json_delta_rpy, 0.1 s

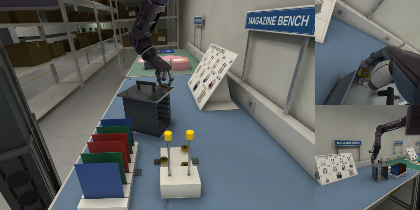R 433 -82 181, 1 0 -100, 48 -88 0, 20, tips 11 23 104, 21 55 105, 5 56 105, -9 36 47, -18 35 43. Base. Camera 78 -677 415, 43 80 -43, 87 -49 -6

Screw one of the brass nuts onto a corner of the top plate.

{"arm": {"grip": 0.07, "thumb": {"thumb_x": -4.0, "thumb_y": -8.6, "thumb_z": 2.6}, "index": {"index_x": 1.3, "index_y": 4.4, "index_z": 1.4}, "middle": {"middle_x": 0.2, "middle_y": 4.1, "middle_z": 1.8}}}
